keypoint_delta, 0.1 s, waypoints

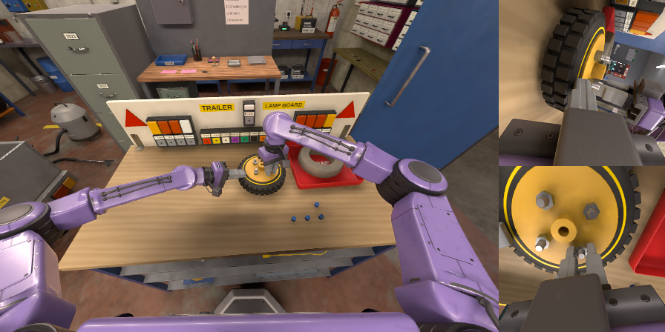R 82 492 417, 0 100 0, 89 0 45, 16. L -30 502 413, 85 36 38, 33 -93 15, 0. Base. Head -1 48. Camera 569, 0 74 67, 100 0 0

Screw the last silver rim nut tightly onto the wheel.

R493501501514500527483501473 L501504502500499500496507498 B500500500 E499498
